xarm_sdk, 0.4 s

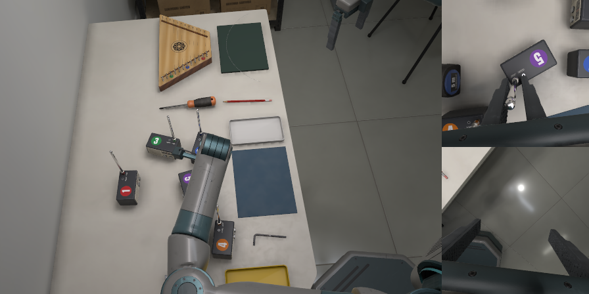R 721 -333 213, 0 0 -100, 0 -100 0, 128. L 655 331 71, 16 16 -97, 71 -71 0, 22. Camera 228 550 1126, 41 -30 -86, -64 -77 -4
right.set_servo_cartesian([720.7, -333.5, 212.6, 179.9, 0.1, 0.0])
right.set_gripper_position(850)
left.set_servo_cartesian([654.9, 331.3, 71.5, 179.8, -13.1, 45.0])
left.set_gripper_position(149)

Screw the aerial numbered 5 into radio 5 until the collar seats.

right.set_servo_cartesian([720.8, -333.8, 212.2, 179.9, 0.1, 0.0])
left.set_servo_cartesian([662.5, 329.3, 71.5, 180.0, -13.5, 108.8])
